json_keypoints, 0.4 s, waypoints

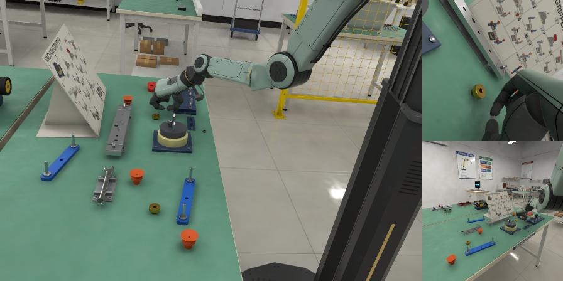R 599 -361 823, 13 -39 -91, 98 18 6, 2, tips 22 41 128, 25 68 130, 8 54 76, -13 52 68. Base. Camera 316 927 1432, 6 -87 -48, -98 -13 11
{"arm": {"points": [584.2, -313.7, 932.5, 588.7, -362.9, 822.6, 609.9, -359.1, 823.9], "thumb": [22.4, 40.6, 128.2], "index": [24.9, 68.2, 130.1], "middle": [8.3, 54.5, 75.9], "ring": [-13.3, 51.7, 67.8]}, "base": [0.0, 0.0, 0.000]}

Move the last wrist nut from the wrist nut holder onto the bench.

{"arm": {"points": [610.8, -297.4, 912.1, 627.4, -366.9, 815.2, 646.5, -360.7, 816.1], "thumb": [22.9, 44.6, 126.7], "index": [25.4, 65.2, 128.7], "middle": [8.3, 54.1, 76.1], "ring": [-13.3, 50.8, 68.3]}}
